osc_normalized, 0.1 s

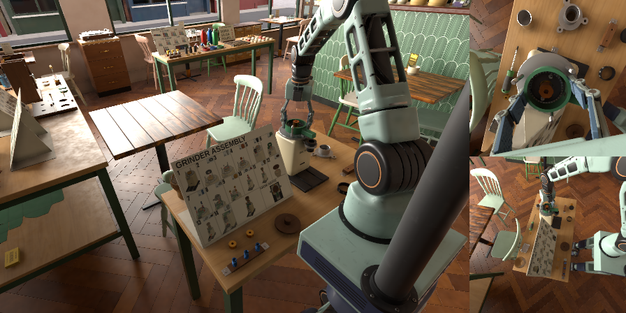R 510 -257 228, 4 -6 -100, -83 -56 0, 83. Base. Camera -136 486 734, 68 -46 -57, -58 -82 -3

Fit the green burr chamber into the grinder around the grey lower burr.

[0.009, -0.005, -0.005, -0.007, 0.000, 0.007, -0.06, 0.000, 0.000, 0.000]
